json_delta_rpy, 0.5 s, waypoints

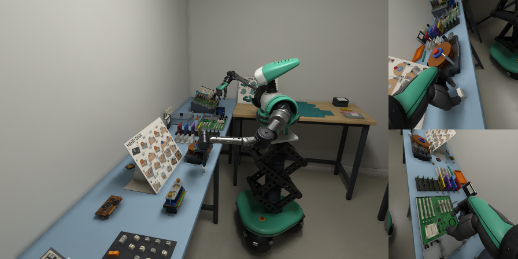R 334 -398 227, 0 0 -100, 87 50 0, 15, tips 15 26 124, 16 68 125, 6 44 75, -10 40 66, -21 39 60. L 545 400 58, 0 1 -100, -11 99 1, 15, tips 15 -26 125, 15 -68 126, 6 -43 74, -10 -40 66, -21 -39 59. Base. Camera 619 1650 762, -2 -93 -37, -100 3 -2

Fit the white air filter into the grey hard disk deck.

{"right": {"position": {"x": 0.1, "y": 0.0, "z": 0.0}, "thumb": {"thumb_x": 0.1, "thumb_y": -0.2, "thumb_z": 0.0}, "index": {"index_x": -0.1, "index_y": -0.3, "index_z": -0.1}, "middle": {"middle_x": 0.0, "middle_y": -0.3, "middle_z": -0.2}, "ring": {"ring_x": 0.0, "ring_y": 0.1, "ring_z": 0.0}, "little": {"little_x": 0.4, "little_y": -0.2, "little_z": 0.1}}, "left": {"position": {"x": 1.8, "y": -3.5, "z": -31.6}, "rotation": {"roll": 0.0, "pitch": 0.0, "yaw": 0.5}, "grip": 0.26, "thumb": {"thumb_x": 0.1, "thumb_y": 6.3, "thumb_z": -0.1}, "index": {"index_x": -0.2, "index_y": -5.6, "index_z": 0.0}, "middle": {"middle_x": 0.1, "middle_y": 0.0, "middle_z": -0.3}, "ring": {"ring_x": -0.1, "ring_y": 0.1, "ring_z": -0.2}, "little": {"little_x": 0.2, "little_y": -0.1, "little_z": 0.0}}}
